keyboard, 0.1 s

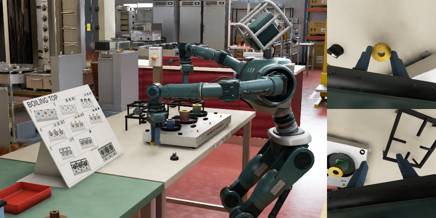R 122 353 2606, 1 100 1, -6 -1 100, 65. L -33 489 1908, 1 100 0, -30 0 95, 42. Base. Camera 1362, 0 18 98, 100 0 0

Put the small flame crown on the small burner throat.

L> d3 r20 w10 e3 x10
